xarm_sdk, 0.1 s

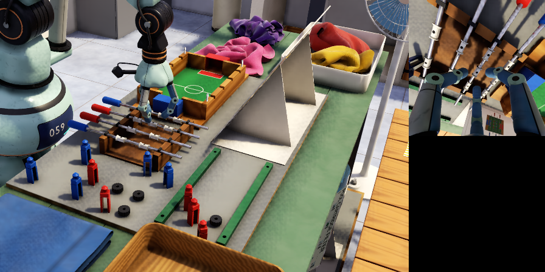R 327 41 94, 0 0 -100, 0 100 0, 38, tips 0 -27 146, 23 13 147, -23 13 147. Base. Camera 885 -962 726, -32 79 -52, 91 41 6
arm.set_servo_cartesian([326.7, 40.8, 94.1, -180.0, 0.1, 179.9])
arm.set_gripper_position(227)
arm.move_thumb(0.0, -27.1, 146.4)
arm.move_index(23.2, 13.4, 146.9)
arm.move_middle(-23.4, 13.4, 146.6)
base.move(0.0, 0.0, 0.0)

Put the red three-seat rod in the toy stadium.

arm.set_servo_cartesian([326.7, 40.8, 85.1, -180.0, 0.0, 180.0])
arm.set_gripper_position(229)
arm.move_thumb(0.0, -26.9, 146.8)
arm.move_index(23.5, 13.6, 147.0)
arm.move_middle(-23.5, 13.3, 146.9)
base.move(-0.1, 0.0, 0.0)
